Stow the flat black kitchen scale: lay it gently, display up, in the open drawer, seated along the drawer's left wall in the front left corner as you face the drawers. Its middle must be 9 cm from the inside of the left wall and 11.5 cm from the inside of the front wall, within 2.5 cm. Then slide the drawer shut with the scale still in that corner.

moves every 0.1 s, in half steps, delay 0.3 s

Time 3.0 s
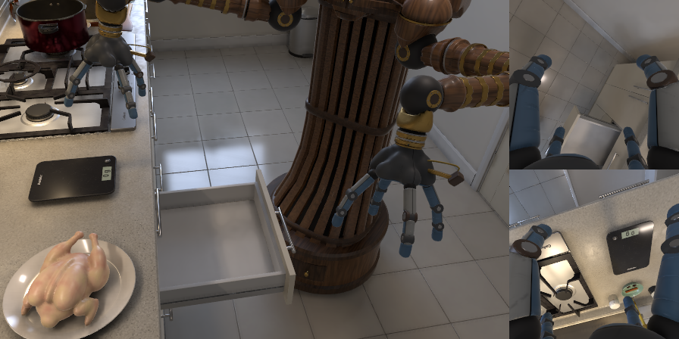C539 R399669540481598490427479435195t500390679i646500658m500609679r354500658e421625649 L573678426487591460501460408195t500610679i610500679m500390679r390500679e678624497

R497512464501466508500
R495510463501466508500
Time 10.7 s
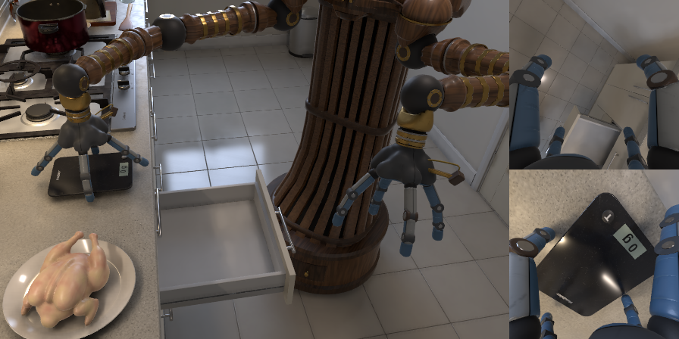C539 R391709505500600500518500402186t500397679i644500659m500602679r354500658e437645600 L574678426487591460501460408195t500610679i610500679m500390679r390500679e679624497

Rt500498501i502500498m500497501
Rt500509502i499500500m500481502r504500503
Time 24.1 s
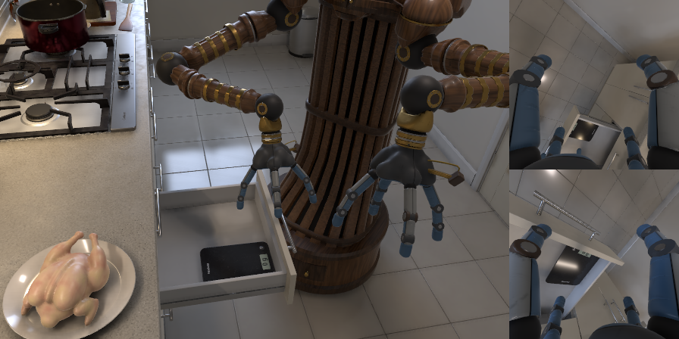C539 R524738511510589455499455411195t500390679i610500679m500610679r391500679e435681610 L573678426487591460501460408195t500610679i610500679m500390679r390500679e678625496

R600504534499494514500e573492414
R598514534501496516500e581498414
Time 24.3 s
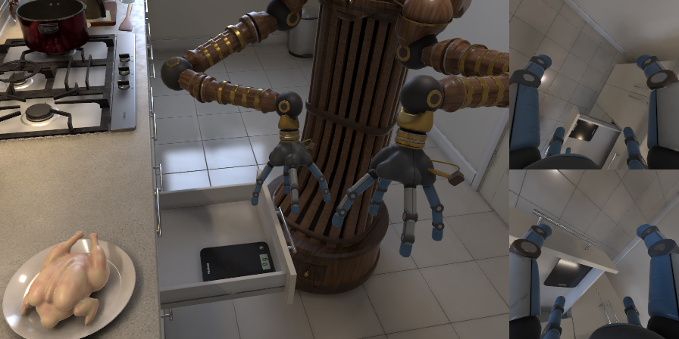C539 R535739515505589455503455411195t500390679i610500679m500610679r391500679e441681601 L573678426487591460501460408195t500610679i610500679m500390679r390500679e678624496

R592532532501496518500e591508419
R574556526501494518500e583520439
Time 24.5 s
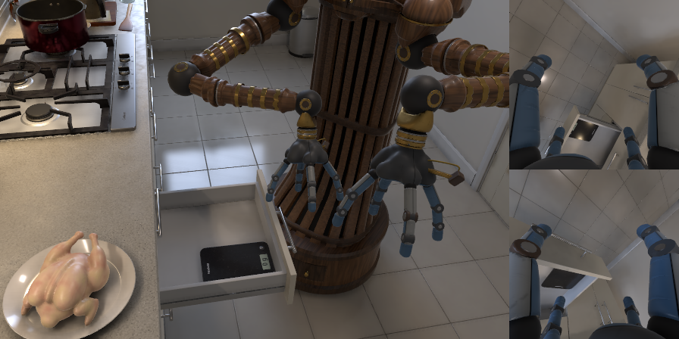C539 R546739518500589455508455411195t500390679i610500679m500610679r391500679e448680592 L573678426487591460501460408195t500610679i610500679m500390679r390500679e678624496

R547580518499494514500e561534467
R521592512499496510500e537540489
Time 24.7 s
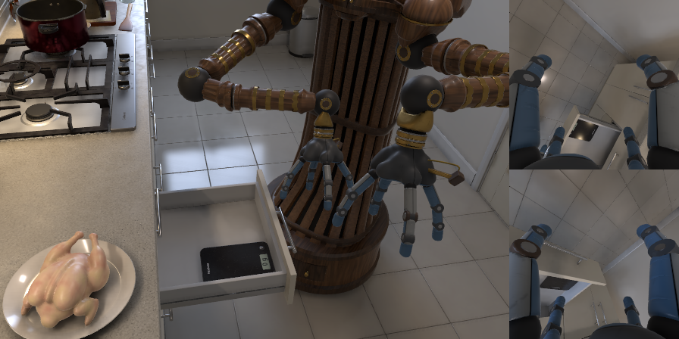C539 R557742522495589455512456411195t500390679i610500679m500610679r391500679e457680582 L573678426487591460501460408195t500610679i610500679m500390679r390500679e678624496

R503594506499498508500e522538500
R496584502500498506500e514532505
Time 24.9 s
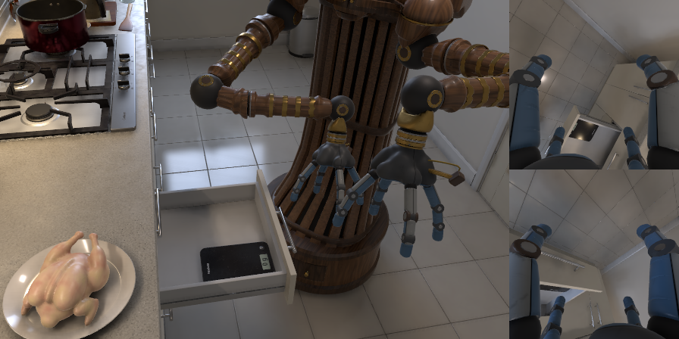C539 R564749524490589455517457411195t500390679i610500679m500610679r391500679e467682575 L574678426486591460501460408195t500610679i610500679m500390679r390500679e678624496

R496566502500498504500e510526505
R496540502500498502500
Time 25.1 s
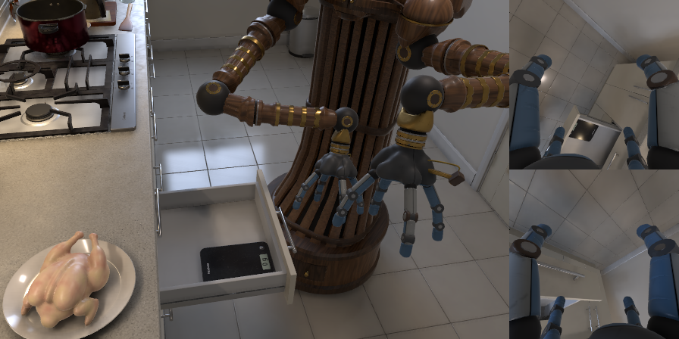C539 R565760525487588455519457412195t500390679i610500679m500610679r391500679e472686573 L573678426487591460501460408195t500610679i610500679m500390679r390500679e678624496

R498516504
R498502502500500500500
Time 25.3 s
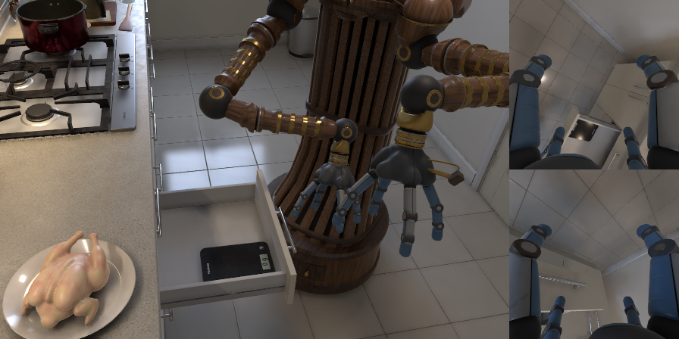C539 R565769525485588454521458412195t500390679i610500679m500610679r391500679e474690574 L573678426487591460501460408195t500610679i610500679m500390679r390500679e678624496

R500498502
hold
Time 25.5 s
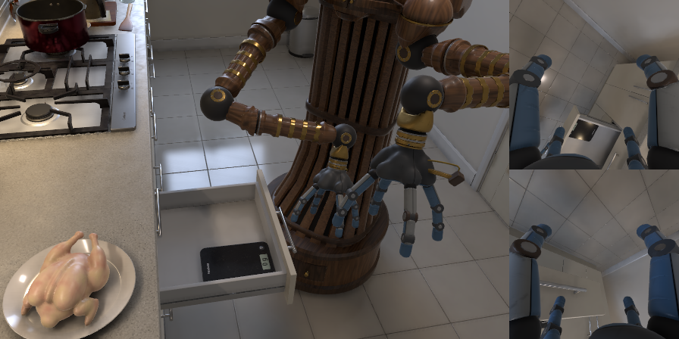C539 R565773525485588454522458412195t500390679i610500679m500610679r391500679e474692574 L574678426487591460501460408195t500610679i610500679m500390679r390500679e678624496

hold
R480498498
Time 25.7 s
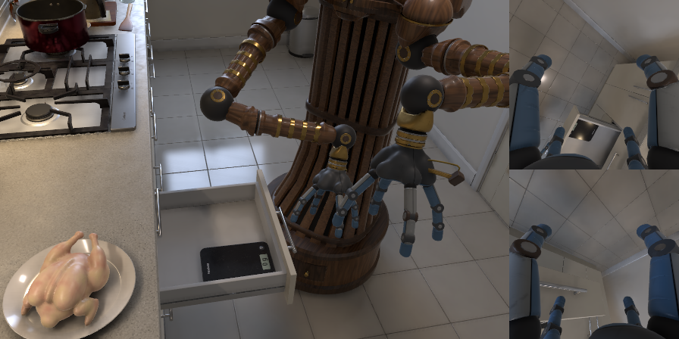C539 R564773525485588454522458412195t500390679i610500679m500610679r391500679e474692574 L573678426487591460501460408195t500610679i610500679m500390679r390500679e678624496

R460500495
R452500494
R450498494500500502500e462482519
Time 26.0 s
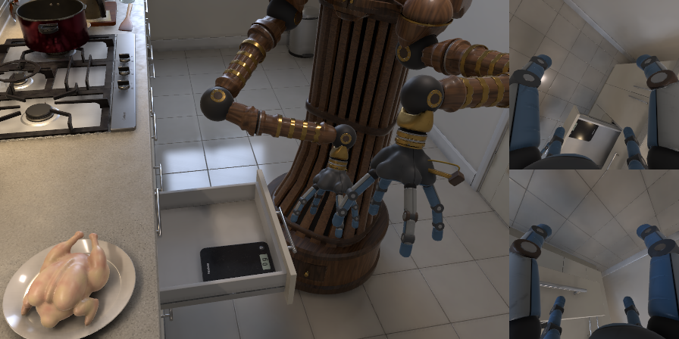C539 R565773525485588454522458412195t500390679i610500679m500610679r391500679e475692574 L573678426487591460501460408195t500610679i610500679m500390679r390500679e678624496

R450498492e466480517
R450500492e464484521
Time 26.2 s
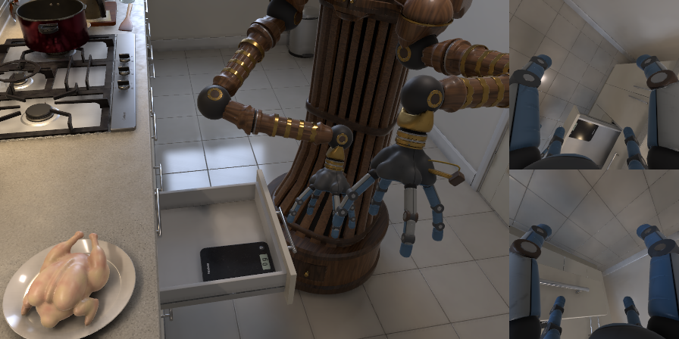C539 R560773524485588454522458412195t500390679i610500679m500610679r391500679e471692576 L574678426486591460501460408195t500610679i610500679m500390679r390500679e678624496

R441502491500500502500e460484527
R423504488498500504500r491499497e453480532
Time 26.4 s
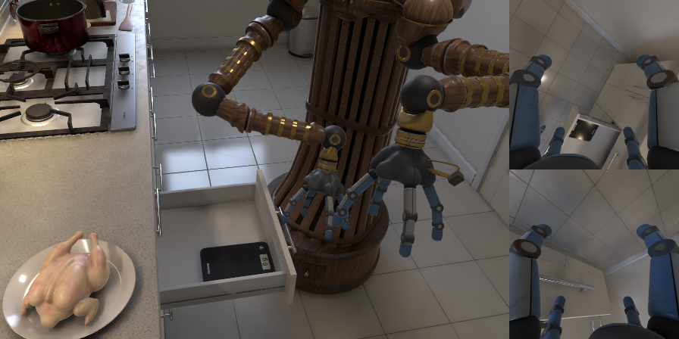C539 R555773523485588454522458412195t500390679i610500679m500610679r391500679e467690578 L573678426486591460501460408195t500610679i610500679m500390679r390500679e678624496

R405506482498502504500r487499495e445474540
R393506479500502504500r485499494 L498498504
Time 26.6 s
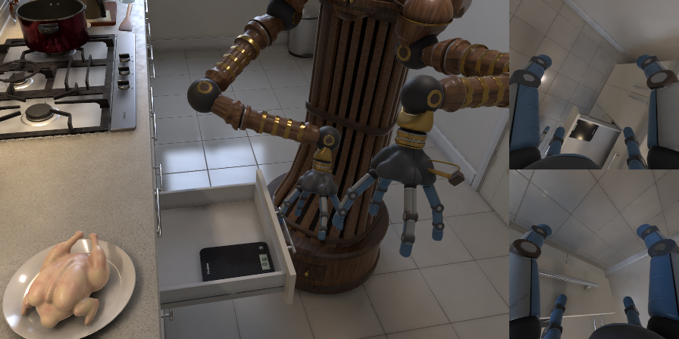C539 R550773522484588454522458412195t500390679i610500679m500610679r398501682e463688580 L574678426486591460501460408195t500610679i610500679m500390679r390500679e678624496

R389504479500502504500r484499494
R391504481498502506500r484499494e448472548
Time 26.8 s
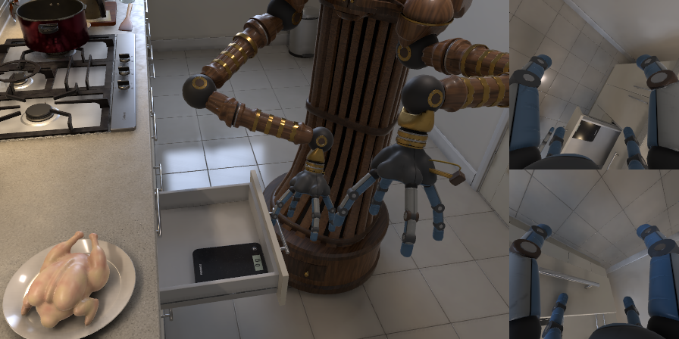C539 R542773521483587454523458412195t500390679i610500679m500610679r400500682e458686584 L574678426486591460501460408195t500610679i610500679m500390679r390500679e678624496

R391502481498502506500r484499494e454470544
R389502479498502506500e458472543
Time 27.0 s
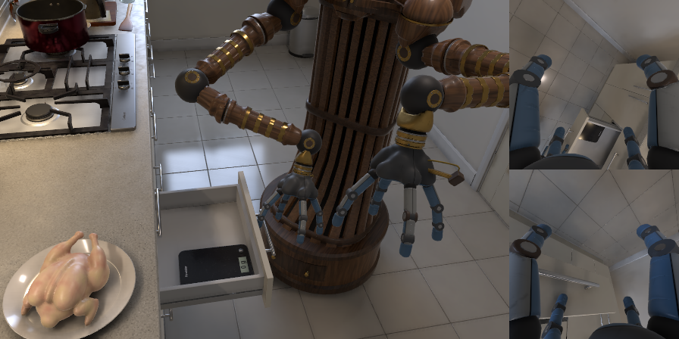C539 R531774518481587454523458412195t500390679i610500679m500610679r398500681e452683588 L573678426486591460501460408195t500610679i610500679m500390679r390500679e678624496

R389502481498502506500r485499494e463474541 L500498502
R389502481500502506500r486499494e469476538
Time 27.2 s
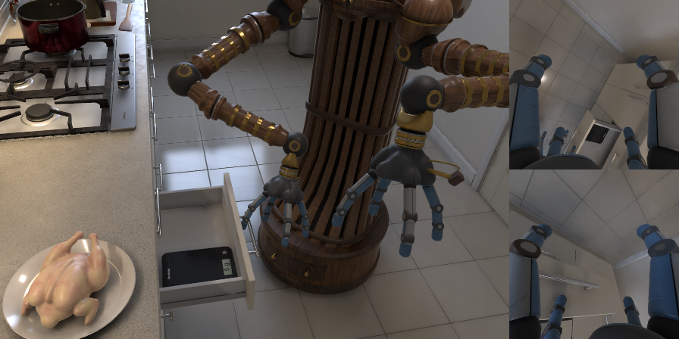C539 R519775516479586453524458412195t500390679i610500679m500610679r394501680e446680594 L573678426487591460501460408195t500610679i610500679m500390679r390500679e678624496

R391502481499502508500e473474532
R389502481499504508500e478476528
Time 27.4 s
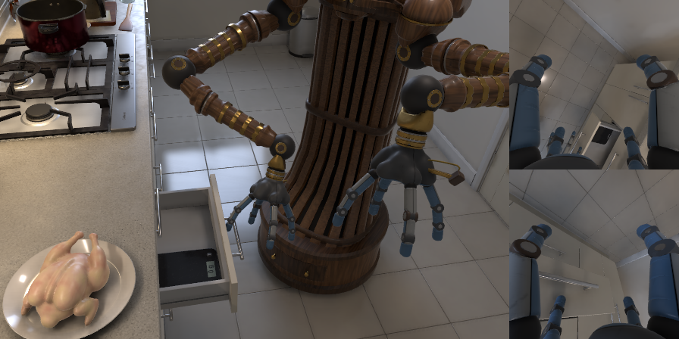C539 R508776514478585453524458413195t500390679i610500679m500610679r392500680e442677598 L574678426486591460501460408195t500610679i610500679m500390679r390500679e678624497

R389502481500504506500e480482528
R391502481500502506500e482480525
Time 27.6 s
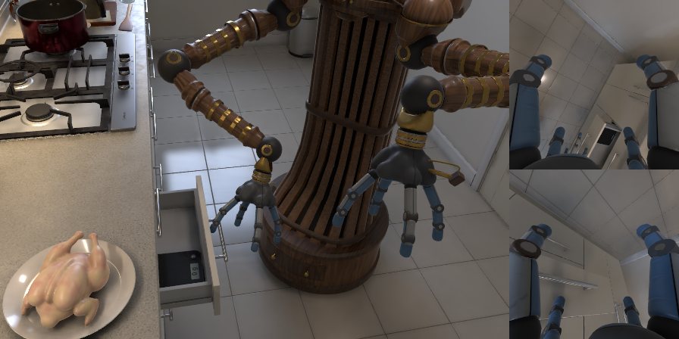C539 R496776511476585453525458412195t500390679i610500679m500610679r390500679e438674603 L574678426486591460501460408195t500610679i610500679m500390679r390500679e678624497

R401502482500502506500e489484515
R415500485500502506500e491488513
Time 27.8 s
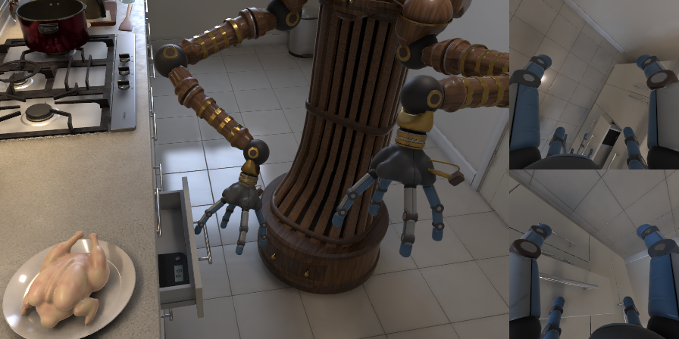C539 R484777509473584453525459412195t500390679i610500679m500610679r389500678e435671606 L573678426486591460501460408195t500610679i610500679m500390679r390500679e678624496

R435498491500502506500r492500497e495494508
R452498494r494500498e498496504
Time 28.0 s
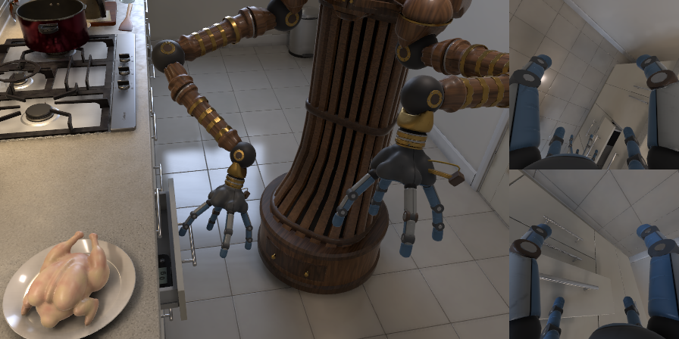C539 R473777507472584453525460412195t500390679i610500679m500610679r388500678e433669609 L574678426486591460501460408195t500610679i610500679m500390679r390500679e678625497

R460500495r498500499
R464500495500502502500r500500499
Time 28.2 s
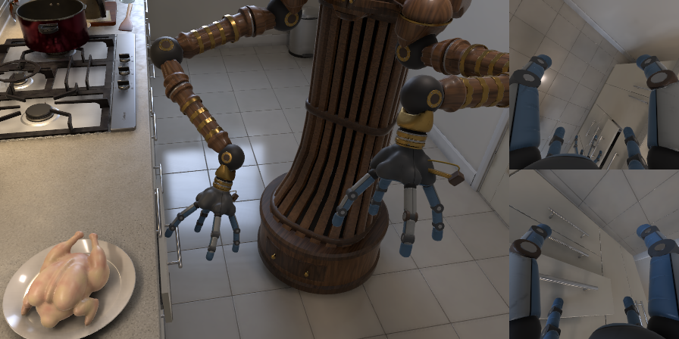C539 R463778505470583454526460412195t500390679i610500679m500610679r386499677e432667611 L573678426486591460501460408195t500610679i610500679m500390679r390500679e678624497

R474500498r501500500
R488498499r503500501
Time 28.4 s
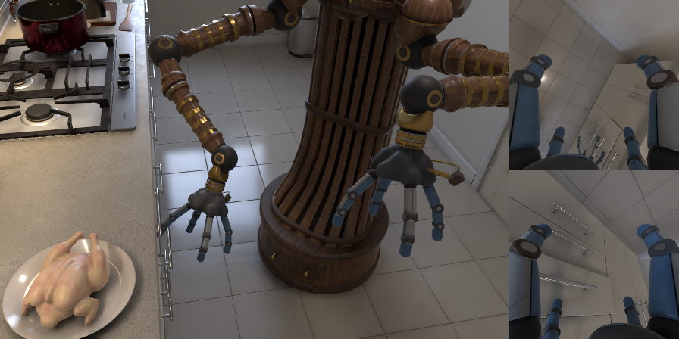C539 R458778504468583454526461412195t500390679i610500679m500610679r383500676e431667612 L573678426487591460501460408195t500610679i610500679m500390679r390500679e678624497

R498500502r501500501
R510500503
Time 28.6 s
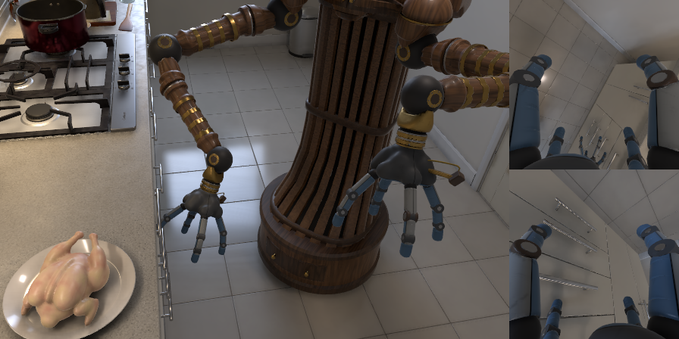C539 R454778503468583454525461412195t500390679i610500679m500610679r384500676e431666613 L574678426487591460501460408195t500610679i610500679m500390679r390500679e678624497

R537498509500498496500
R563496513498498496500r502500501e507508489
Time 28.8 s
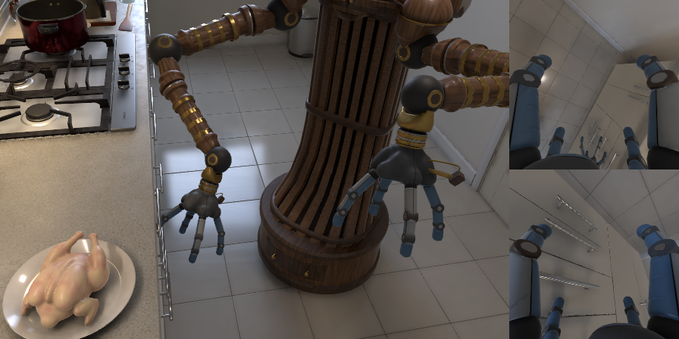C539 R453778503467582454525461412195t500390679i610500679m500610679r389500678e431666613 L574678426486591460501460408195t500610679i610500679m500390679r390500679e678624497

R581494517498498496500e512510481
R587494519500498496500e514516479
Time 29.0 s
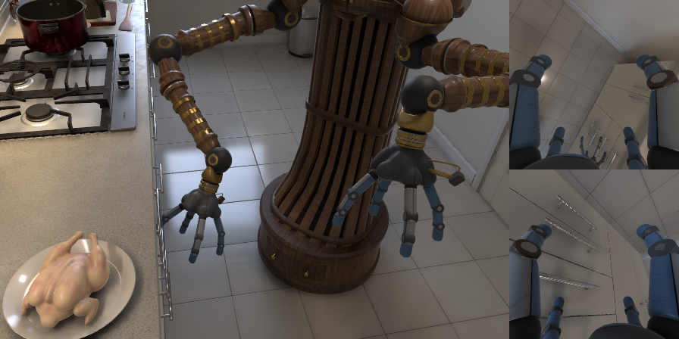C539 R454778503467582454525461411195t500390679i610500679m500610679r388500678e431667612 L573678426487591460501460408195t500610679i610500679m500390679r390500679e678624497

R575494516500498496500e514514479
R553496512498500496500e511514485
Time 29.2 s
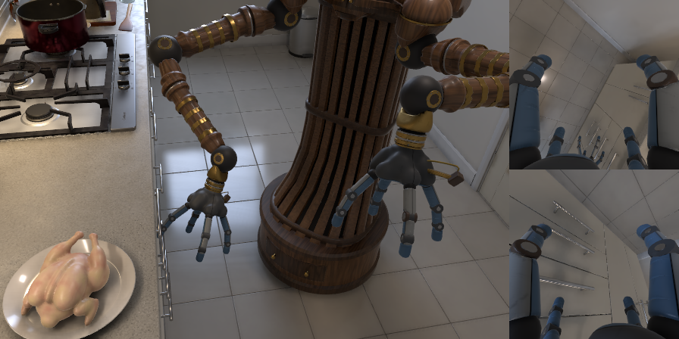C539 R460778504468583453525460412195t500390679i610500679m500610679r388500678e431667612 L573678426487591460501460408195t500610679i610500679m500390679r390500679e678624496

R528498506
hold
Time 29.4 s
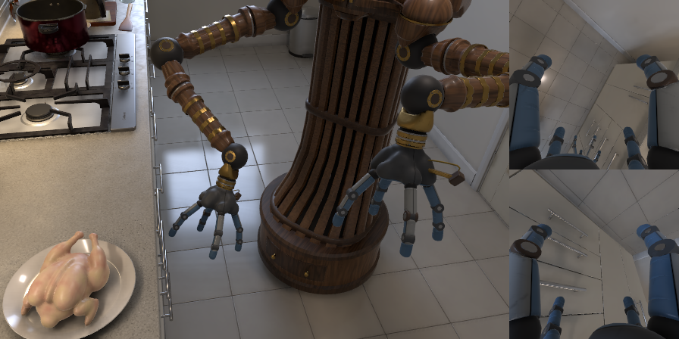C539 R470777506470583453525460412195t500390679i610500679m500610679r389500679e433669610 L574678426486591460501460408195t500610679i610500679m500390679r390500679e678624497

hold
hold
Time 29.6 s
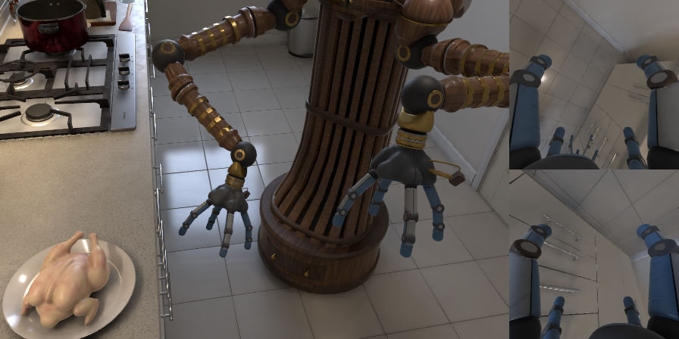C539 R477777507471583453525459412195t500390679i610500679m500610679r390500679e434670608 L574678426486591460501460408195t500610679i610500679m500390679r390500679e678624497

hold
hold
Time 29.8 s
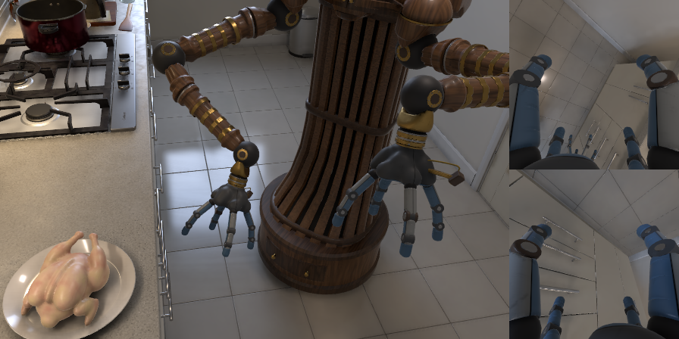C539 R478777508471583453525459412195t500390679i610500679m500610679r390500679e434670608 L573678426487591460501460408195t500610679i610500679m500390679r390500679e678624497

hold
hold
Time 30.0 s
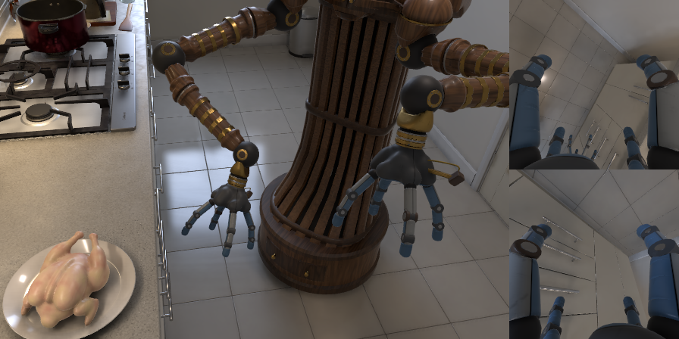C539 R478777508471583453525459412195t500390679i610500679m500610679r390500679e434670608 L573678426487591460501460408195t500610679i610500679m500390679r390500679e678624497

hold
hold
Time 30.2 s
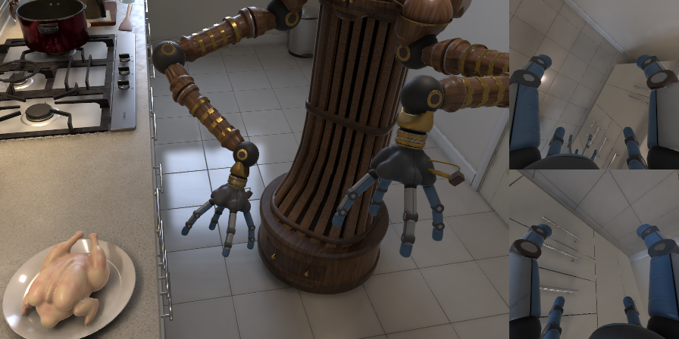C539 R478777508471583453525459412195t500390679i610500679m500610679r390500679e434670608 L574678426487591460501460408195t500610679i610500679m500390679r390500679e678624497

hold
hold
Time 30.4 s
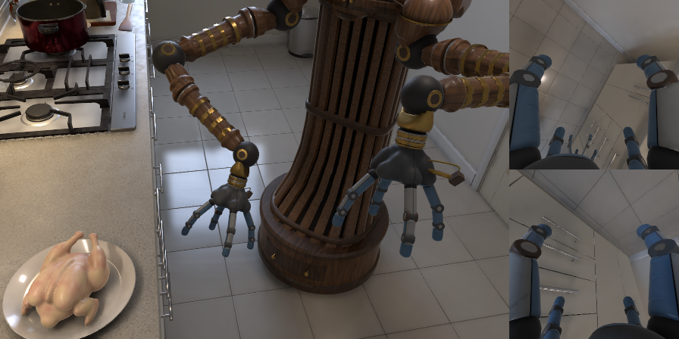C539 R478777508471583453525459412195t500390679i610500679m500610679r390500679e434670608 L574678426487591460501460408195t500610679i610500679m500390679r390500679e678624497

done
